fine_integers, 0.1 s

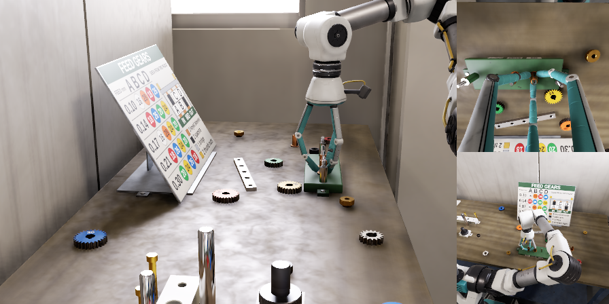R 404 -287 930, 0 0 -100, 50 87 0, 16, tips 0 -12 199, 14 8 200, -13 8 199. Base. Camera 429 957 1324, 14 -95 -28, -99 -15 -1
40447,-28724,92978,-8051,-30363,-74,1595,0,-1198,19889,1390,809,19957,-1258,830,19947,0,0,0

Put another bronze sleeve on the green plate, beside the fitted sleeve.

40417,-28693,95749,-8056,-30374,-61,2741,0,-2098,19889,2090,1209,19957,-1958,1230,19947,0,-10,-1
